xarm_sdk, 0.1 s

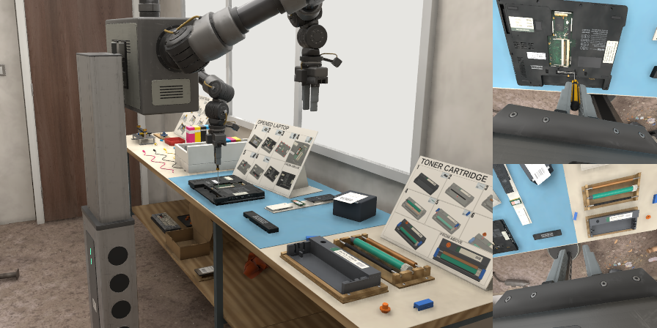R 449 -291 1242, 0 0 -100, -1 -100 0, 30. L 409 281 953, 1 0 -100, -21 -98 0, 14. Base. Camera -498 -1609 1457, 47 85 -24, 88 -48 0
right.set_servo_cartesian([448.7, -290.7, 1241.7, 180.0, -0.1, -0.3])
right.set_gripper_position(231)
left.set_servo_cartesian([408.8, 281.2, 953.2, -179.8, -0.3, -11.9])
left.set_gripper_position(105)
base.move(0.0, 0.0, 0.0)

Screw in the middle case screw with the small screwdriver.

right.set_servo_cartesian([449.2, -290.6, 1241.5, 180.0, -0.1, -0.3])
left.set_servo_cartesian([407.6, 283.0, 950.1, -179.8, -0.3, -39.4])
left.set_gripper_position(0)
